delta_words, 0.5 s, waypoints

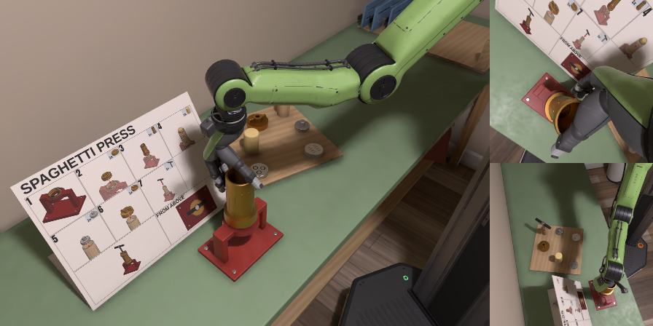R -16 596 571, 47 82 -32, -66 57 50, 94, tips 15 -8 124, 21 101 126, 4 101 125, -12 102 122. Base. Camera 796, 0 68 73, 100 1 0

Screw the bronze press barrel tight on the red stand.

R right 2 near 1 tipnear 1 ccw 63 tipright 2 open 1t500500500i500501500m500500500r500500500 B500500500
